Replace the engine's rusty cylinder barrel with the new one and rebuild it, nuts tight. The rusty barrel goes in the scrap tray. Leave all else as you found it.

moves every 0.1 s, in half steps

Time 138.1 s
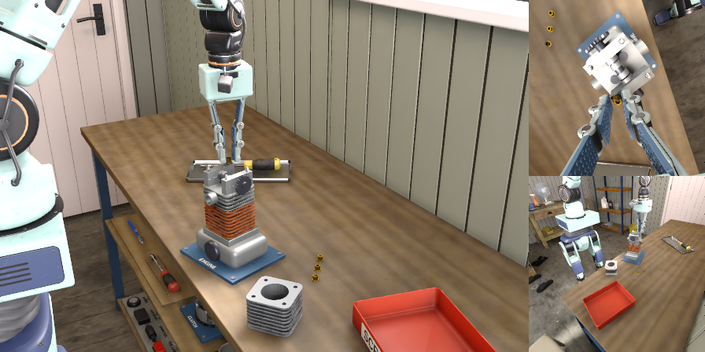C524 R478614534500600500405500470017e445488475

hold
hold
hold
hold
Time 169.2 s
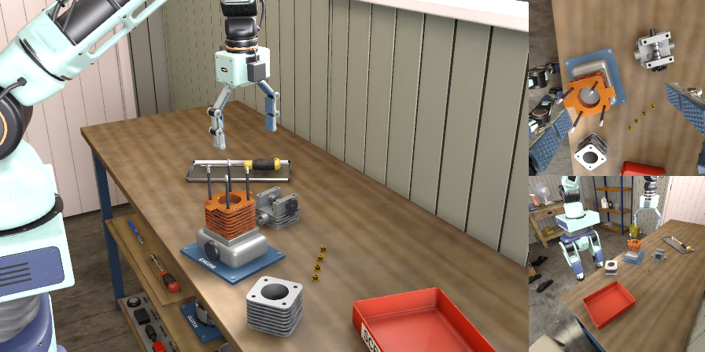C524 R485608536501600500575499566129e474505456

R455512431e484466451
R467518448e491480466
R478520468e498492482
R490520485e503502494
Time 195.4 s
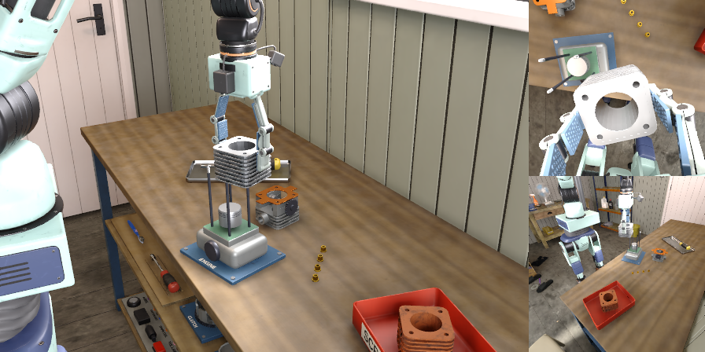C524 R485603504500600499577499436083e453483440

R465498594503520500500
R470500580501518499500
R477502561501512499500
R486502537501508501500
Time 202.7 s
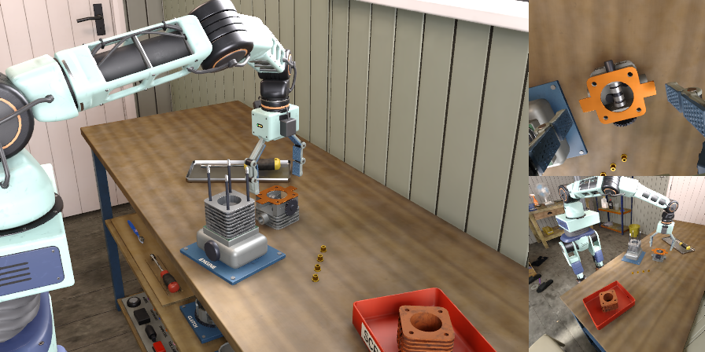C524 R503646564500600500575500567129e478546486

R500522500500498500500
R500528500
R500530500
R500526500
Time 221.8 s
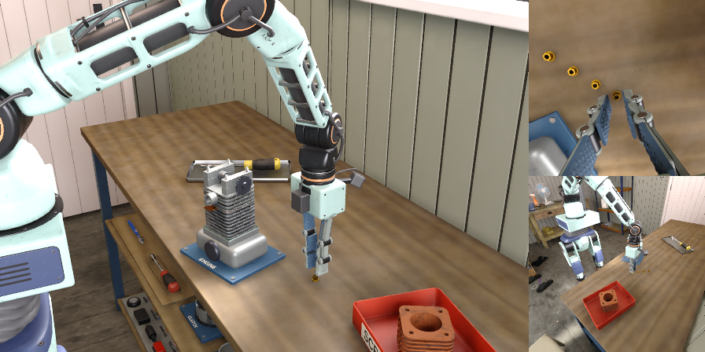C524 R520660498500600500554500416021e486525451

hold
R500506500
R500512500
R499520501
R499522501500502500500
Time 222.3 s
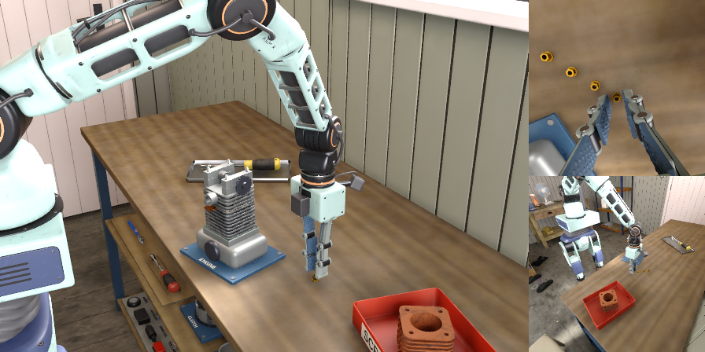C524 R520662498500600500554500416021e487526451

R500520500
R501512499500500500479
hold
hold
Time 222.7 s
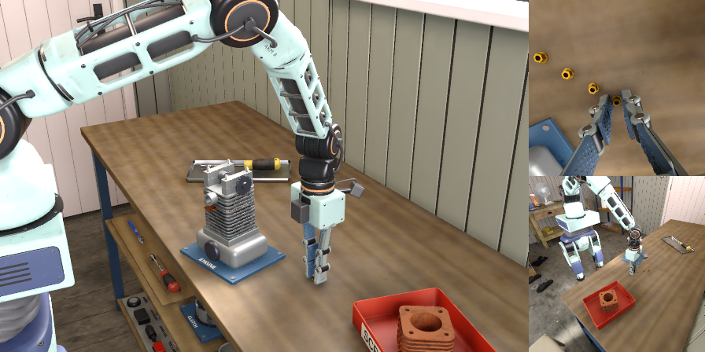C524 R520665498500600500554500416011e487528452

hold
hold
hold
hold
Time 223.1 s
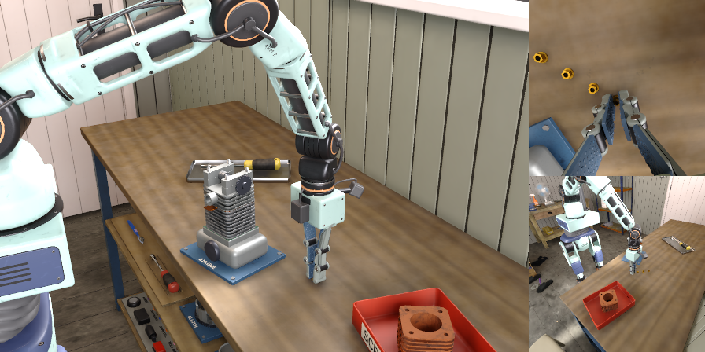C524 R520665498500600500554500416009e487528452

R499490501500498500500
R497478503500494500500
R493458504500482500500
R486440506500466500500e488462478
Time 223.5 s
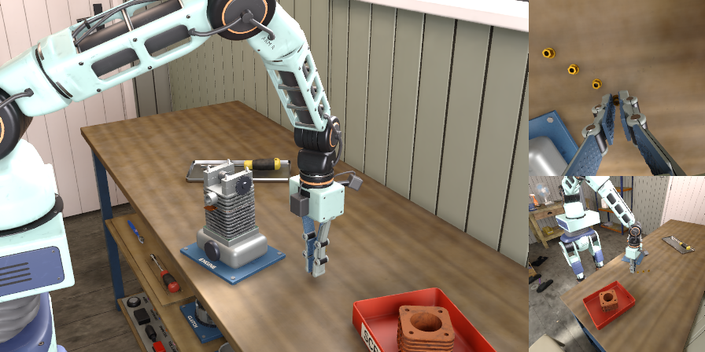C524 R519660499500600500559500419009e486524451

R478424512500446500500e484456471
R471416516499430501500e480454469
R468412516499422501500e480454469
R466412517500416500500e478456468
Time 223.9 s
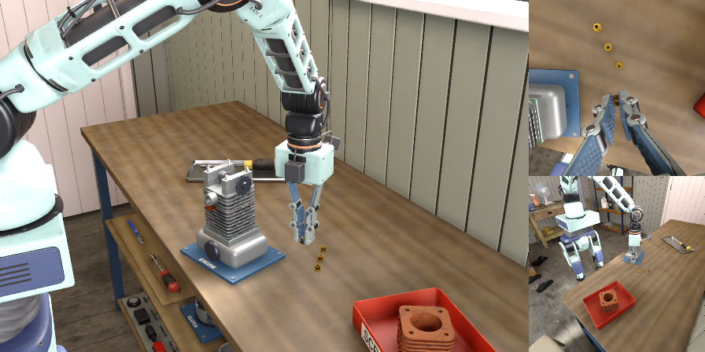C524 R513642502500600500590500456009e482514444

R465414519500414500500e478460468
R463414518499416501500
R465414519499416501500
R463416518500414503500
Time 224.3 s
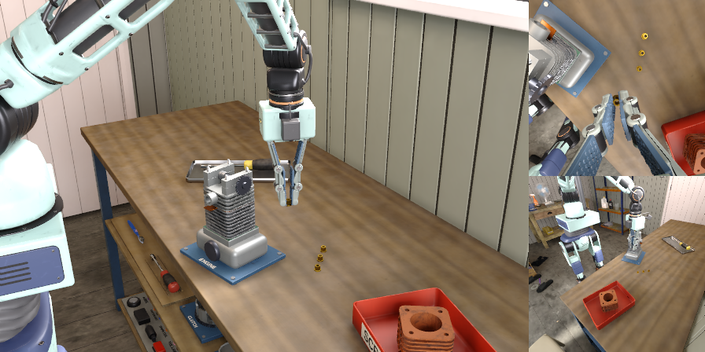C524 R506623506501600499598499519009e477505438

R463426518501414501500
R465440519501416501500e493492476
R464458520500414500500e503504483
R464474520499414501500e508512491
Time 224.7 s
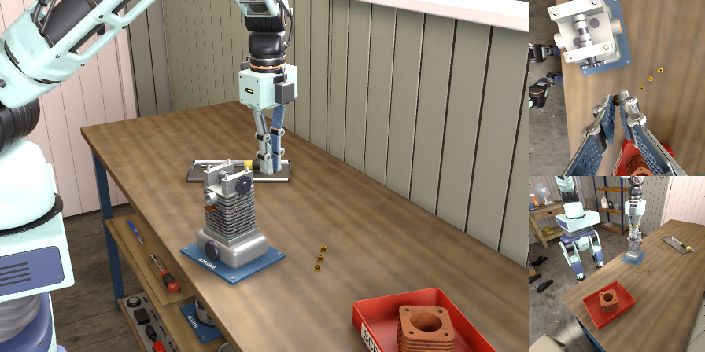C524 R498610509501600500567499575009e474502433

R462490519500416500500e511516497
R461498520500414500500e514520497
R462500519500414500500
R462500519501416501500
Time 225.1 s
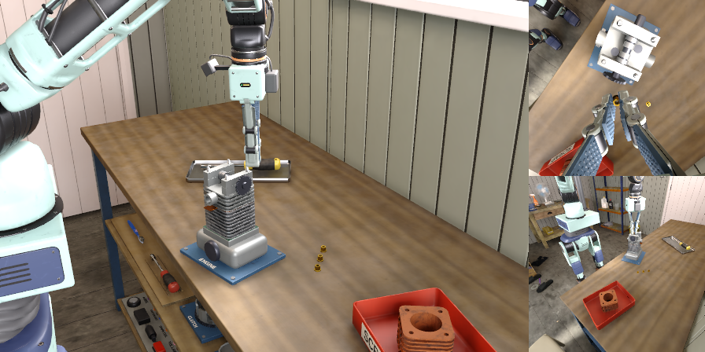C524 R489608514501600500508500600009e477506433

R461500520501416501500
R461500520500414500500
R462502519500414500500e520528508
R462502519501416501500e520530508
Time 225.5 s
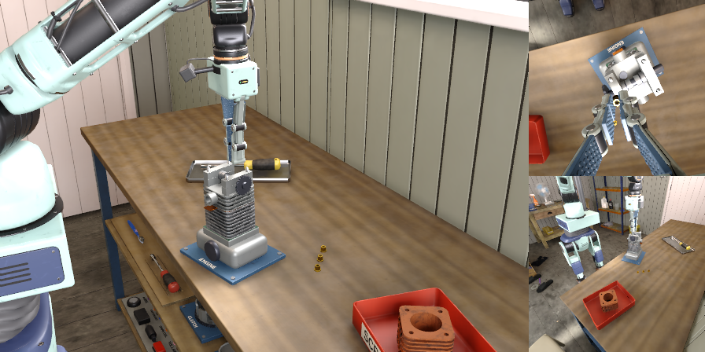C524 R481608518500600500447500585009e480511435

R462500519501414501500e517528511
R461500520500414500500e516526515
R462502519501418499500e514526517
R465504519501422499500e513526518
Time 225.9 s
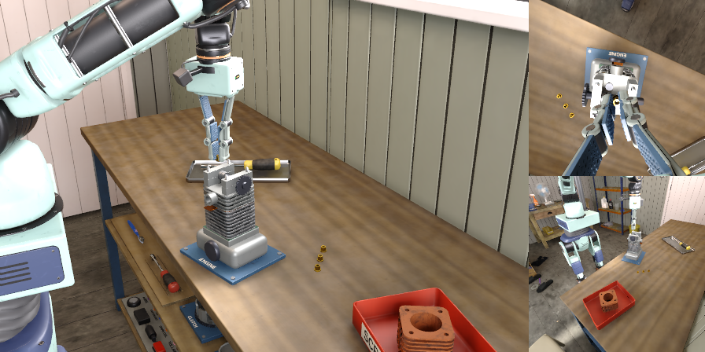C524 R473608522500600500407500536009e484517438

R472506515500434500500
R478510512500450500500
R487512507501470501500
R494510503501486501500
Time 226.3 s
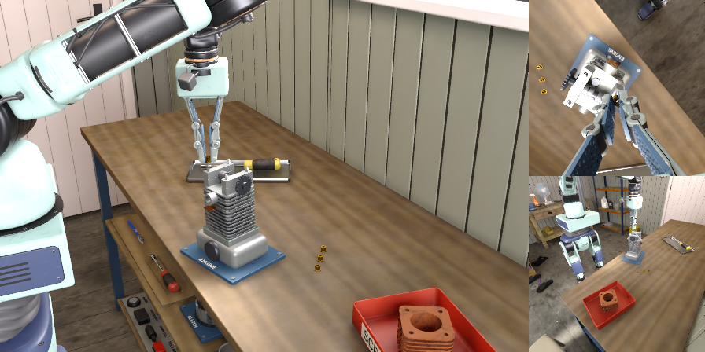C524 R468610525500600500400500498009e485520441

hold
hold
R500500500
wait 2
R500502500499500499500
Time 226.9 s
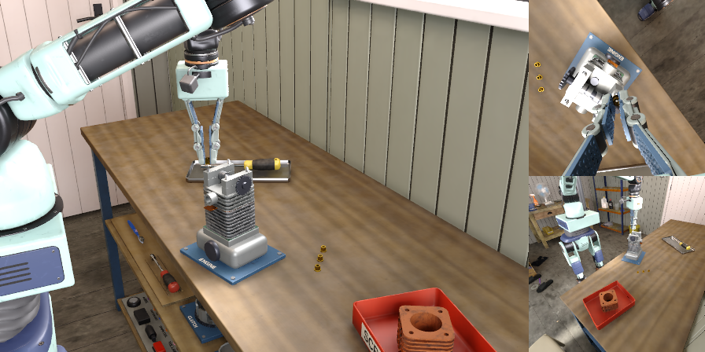C524 R467611525500600501400500496009e486521441

R500504500
R500506500
R500510500
R500512500
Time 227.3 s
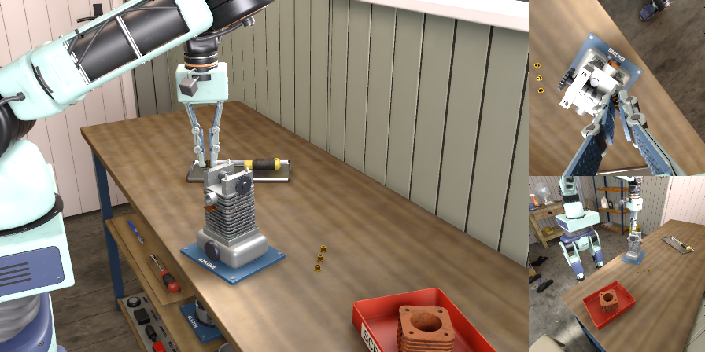C524 R467613525500600500400500496009e486521442

R500512500
R500508500
R500504500500508500500
R500502500500544500500e496492501
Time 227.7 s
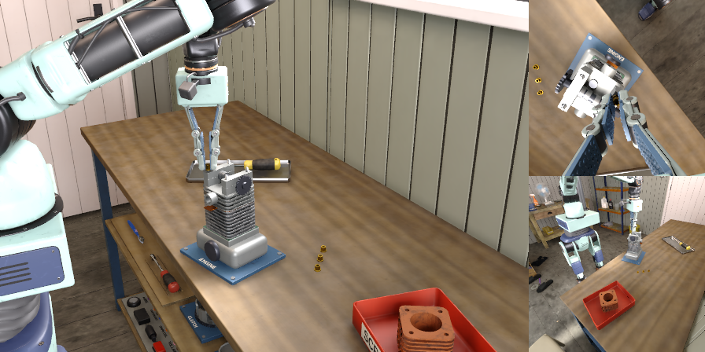C524 R467614525500600500400500502009e486522442

R500502500499584501500
R500502500499604501500
R500502500499608501500e482466507
R501502499500606500500
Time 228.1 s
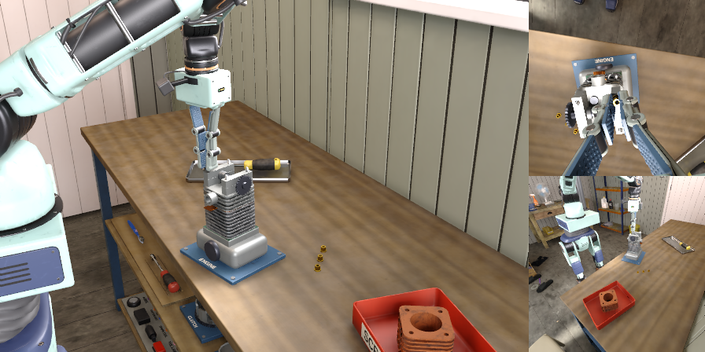C524 R467614525500600500430500571009e483516443

R501502499499606501500e479466510
R501502499497606500500
R501502499497606500500e478466514
R501502499497608500500
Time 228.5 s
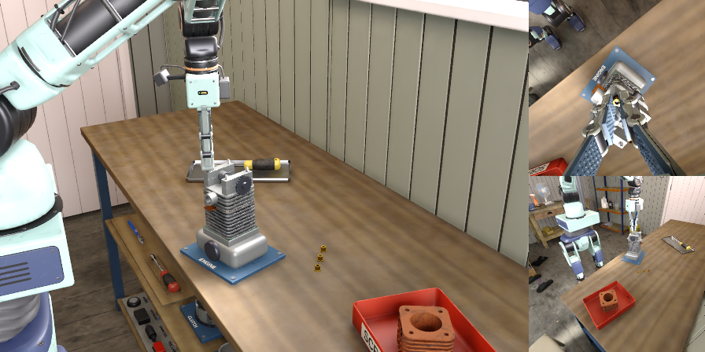C524 R467614525500600500502500600009e478508446

R501502499499606501500
R501502499497606500500e471466516
R501502499497608500500
R500502497497606500500
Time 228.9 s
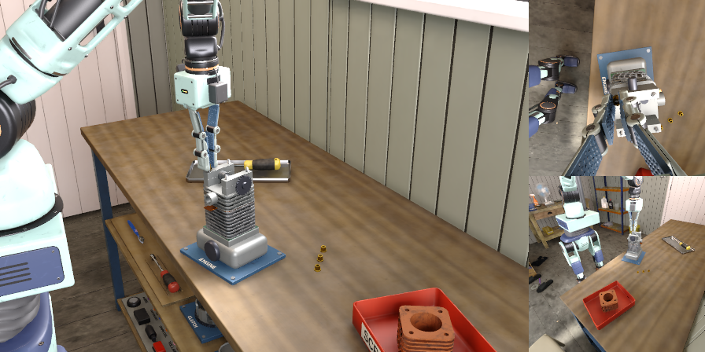C524 R467614525500600501573500568009e471500449

R500502497497606500500e466468520
R500502497497608500500
R500502497497606500500
R500502497497606500500e468476522
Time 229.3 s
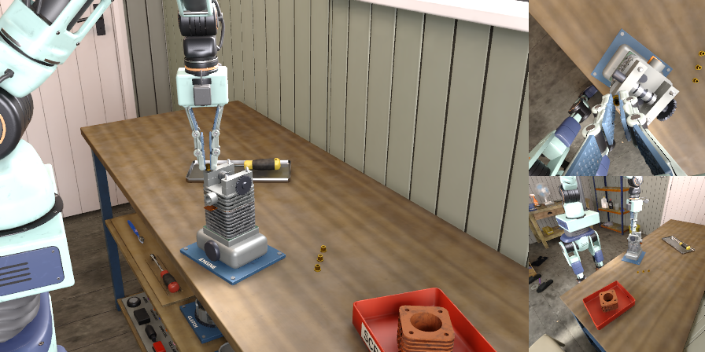C524 R467614525500600501600500495009e463493453

R500502497499606501500
R500502497499608501500
R500502497497608500500
R500502497497606500500e471484522
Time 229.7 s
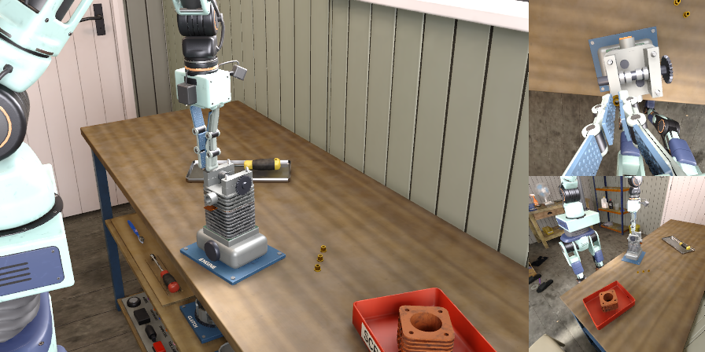C524 R467614525500600501565500424009e456488458

R500502497499606501500
R500502497499606501500
R499502499497606500500
R499502499497606500500
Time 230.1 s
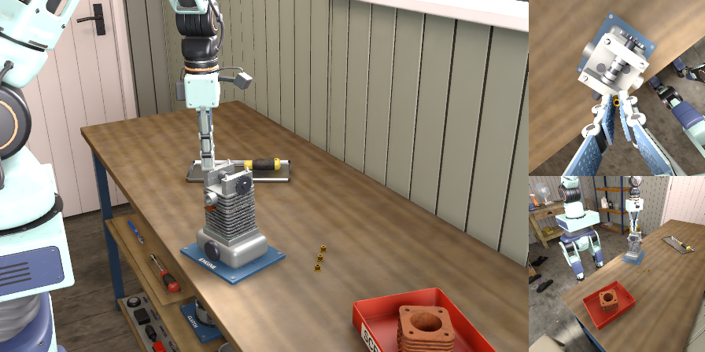C524 R467614525500600500491500400009e449485462

R499502499499606501500e476492516
R500502497499606501500
R500502497499606501500
R499502499497606500500
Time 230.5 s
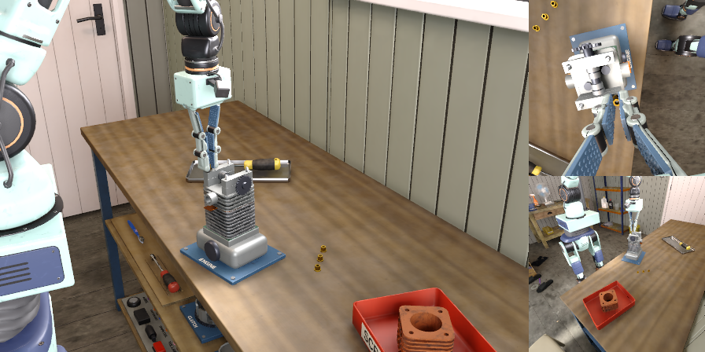C524 R467614525500600501422500437009e443483466

R499502499497608500500
R500502500499608501500e479496516
R501502499500598500500
R501502499499560499500
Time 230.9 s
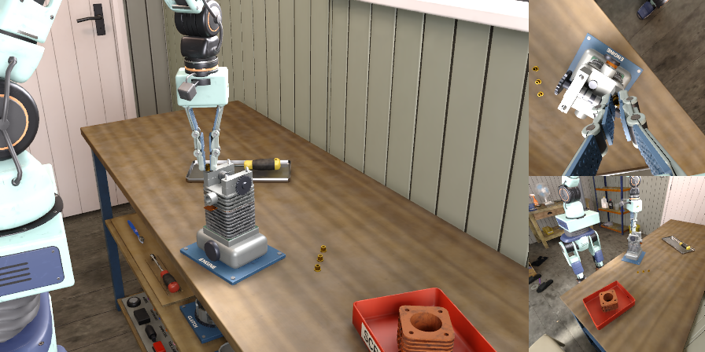C524 R467614525500600501400500506009e438482470

R501502499499522499500
hold
hold
R501502499499498501510
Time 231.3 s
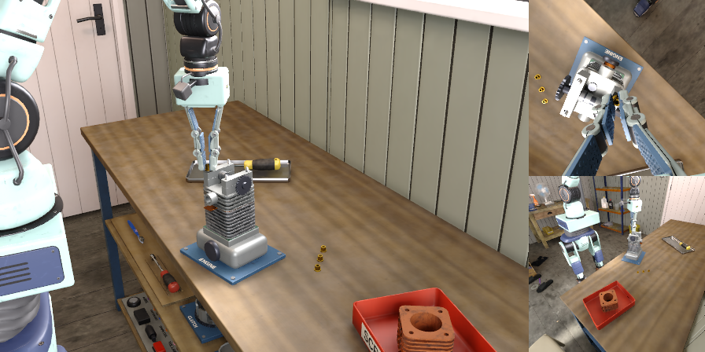C524 R467614525500600500401500511009e437482470

R501502499500498500508
hold
R499498501
R499498501500492500500
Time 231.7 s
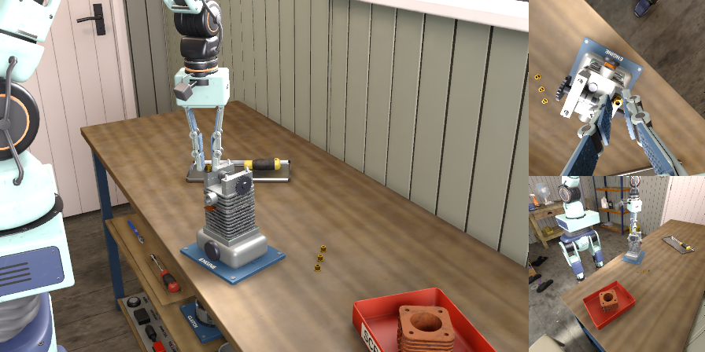C524 R467614525500600500400500510017e437482470

R500500500500454500500
R500500500500412500500e525506485
R500500500500392500500
R501500501500390500500
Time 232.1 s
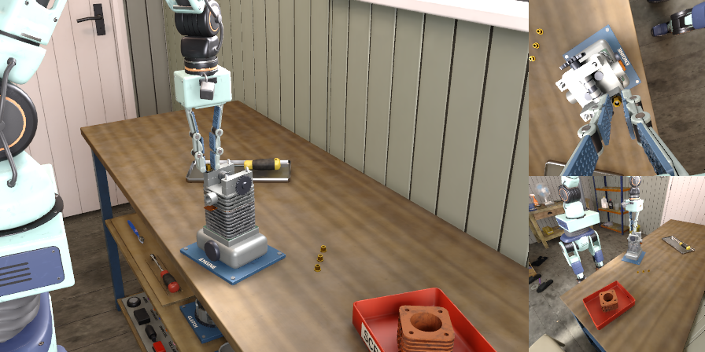C524 R467614525500600500415500448017e441483468

R500500500500390500500
R500500500500388500500
R500500500500388500500e532510478
R500500500501388501500
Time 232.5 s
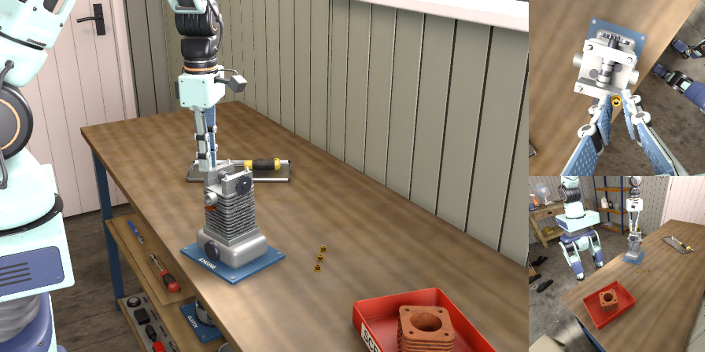C524 R467614525500600500483500402017e447485464

R500500500501390501500
R500500500500390500500
R500502500500390500500e534516480
R500500500501388499500
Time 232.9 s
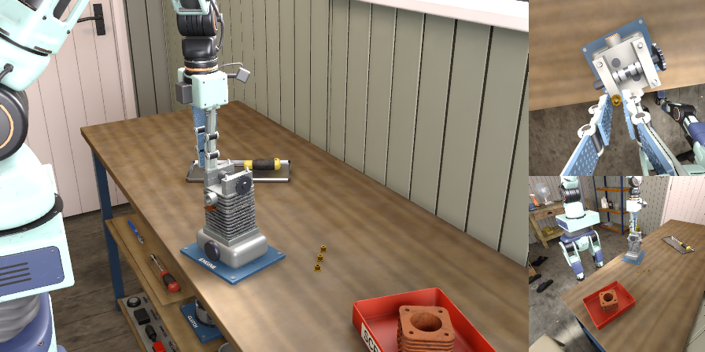C524 R467614525500600500561500421017e454487460

R500500500500390500500
R499500501500390500500e539524477
R500500500501388501500
R501500499501388501500
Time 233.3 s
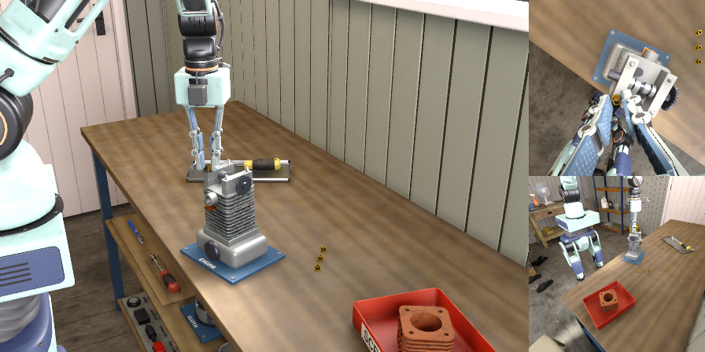C524 R467614525500600500600500493017e462492454

R500500500500388500500
R499500501501388499500e538532481
R500500500501390499500
R501500499500390500500
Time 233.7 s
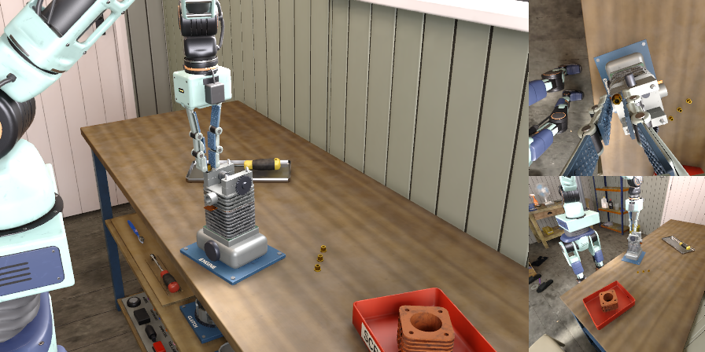C524 R468614525500600500573500569017e469498450

R500502500500390500500e537538482
R499502501500388500500
R500500500501390499500
R500500500501390499500e529540484
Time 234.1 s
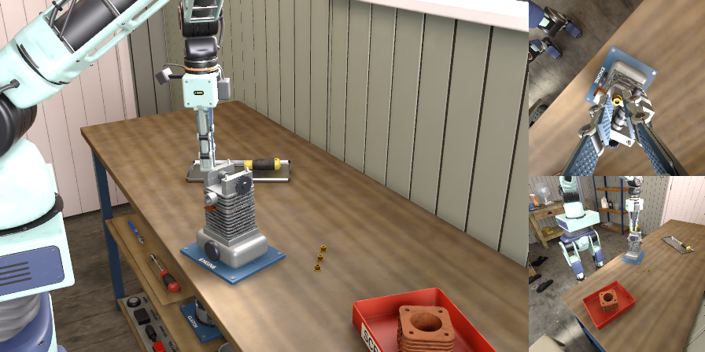C524 R467614525500600500497500600017e476506446

R500500500500388500500
R500500500500388500500
R500500500501388499500e522538488
R500500500500390500500
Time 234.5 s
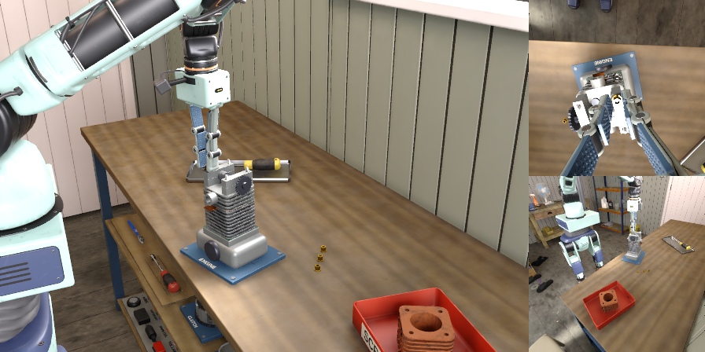C524 R467614525500600500424500565017e482515443

R500500500500390500500
R500502500500396500500e518536493
R499502499500434500500
R501500499500476500500
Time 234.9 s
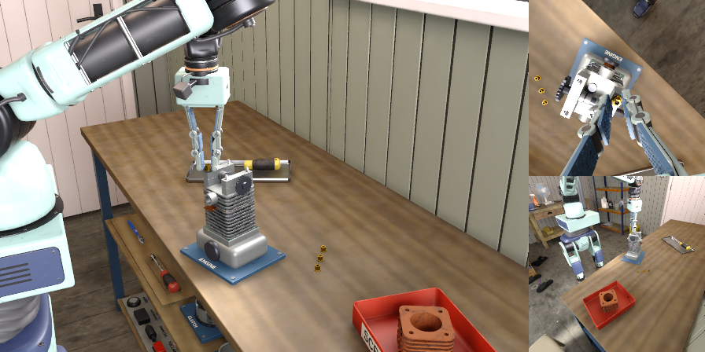C524 R467614525500600500401500510017e486522442

hold
R500500500500500500483
hold
hold
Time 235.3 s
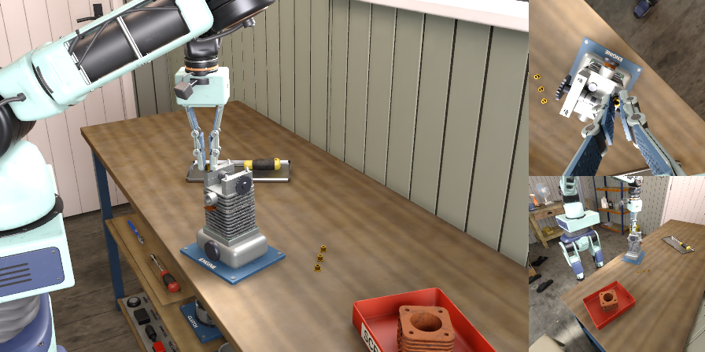C524 R467614525500600500400500509010e486522442

hold
hold
hold
R500500500500508500500
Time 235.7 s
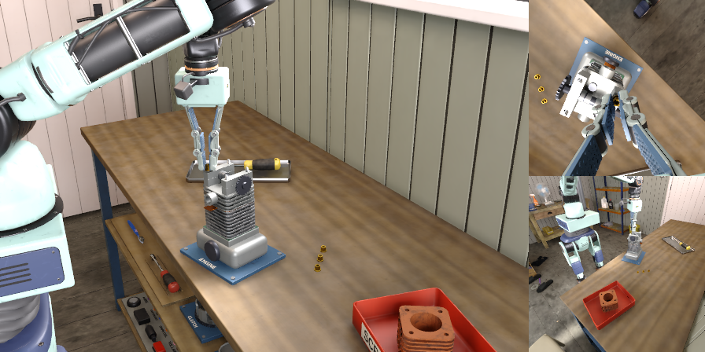C524 R467614525500600500401500510009e486522442

R500500500500548500500
R500500500500588500500e487472504
R501500501500606500500
R501500501500610500500
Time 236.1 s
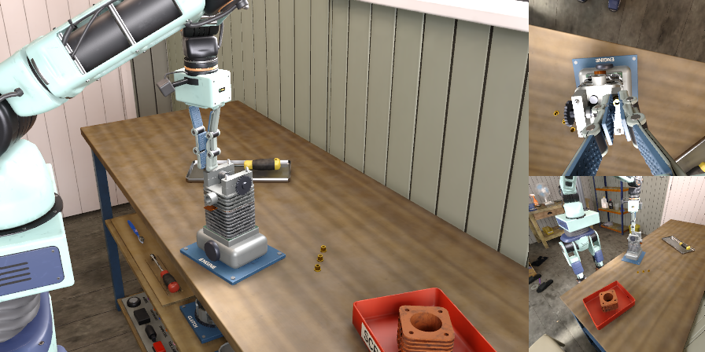C524 R467614525500600500427500568009e483516443

R501500501499612501500e478464512
R503500500499612501500
R503500500499612499500e475464512
R503500500499612499500
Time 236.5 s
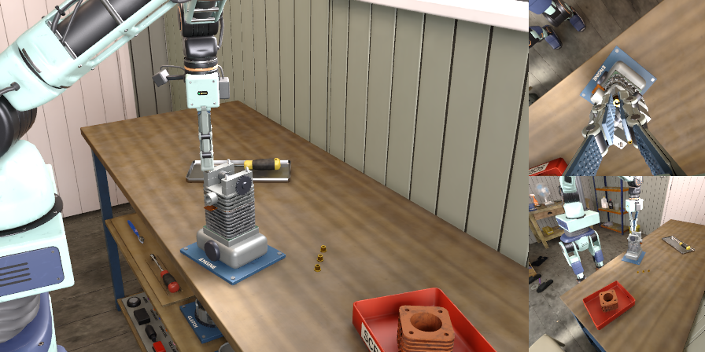C524 R467614525500600500502500600009e478508445

R501500499497612500500
R501500499497612500500
R503500497497612500500e469464517
R503500497497610500500
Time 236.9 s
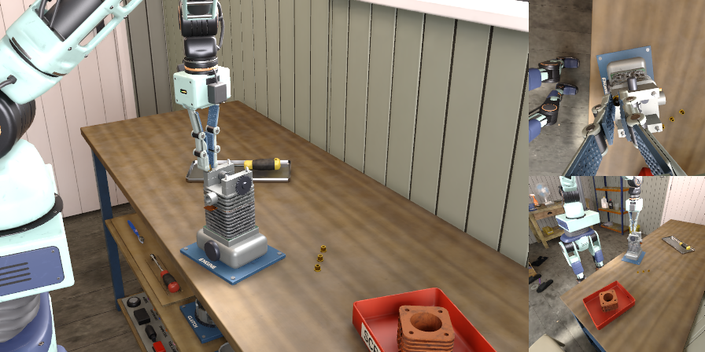C524 R467614525500600501576500565009e471500449

R503500497497612500500
R501502496497612500500e464468520
R501502496497610500500
R501502496497612500500
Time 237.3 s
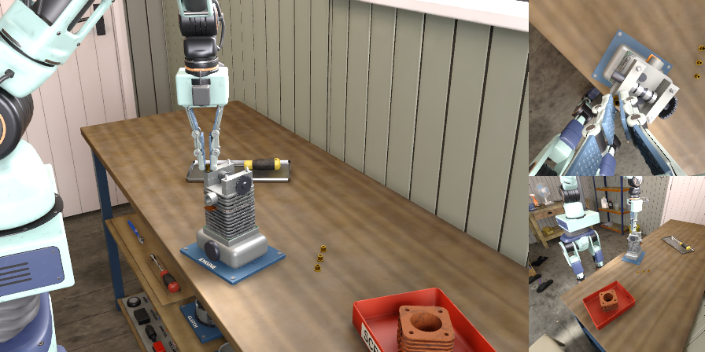C524 R467614525500600501599500488009e463493453

R500502497497612500500e465476522
R499502496497612500500
R499502496499612501500
R499502496499610501500
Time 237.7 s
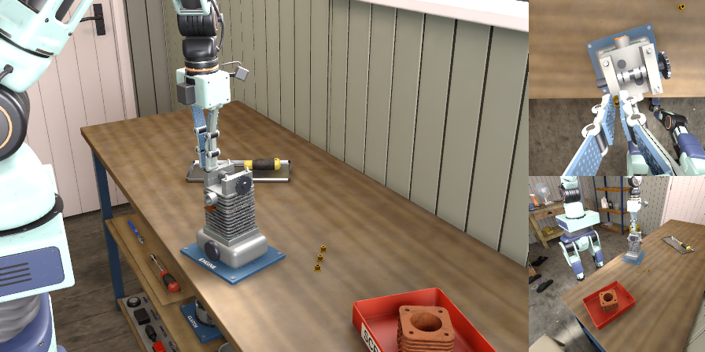C524 R468614525500600501557501418009e455488458

R499502496499610501500e471486522
R497502497499612501500
R499502499499612501500
R499502499499612501500
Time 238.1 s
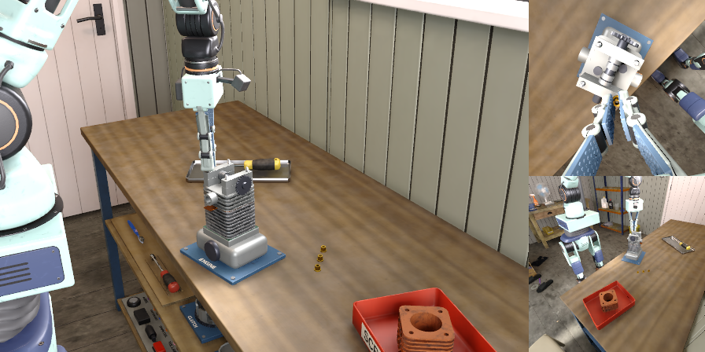C524 R468614525500600501477501403009e448485463

R499502499499610501500e476494519
R499502499499610501500
R499502499499612501500
R500502500499612501500
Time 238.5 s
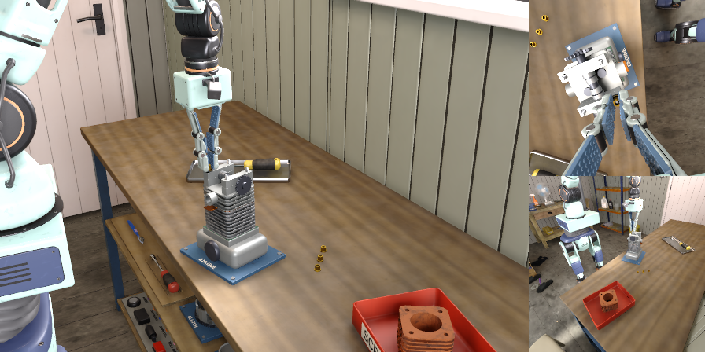C524 R467614525500600501412500452009e442483467

R500502500497610500500
R500502500497602500510e482498516
R500502500500566500508
R500502500500524500500
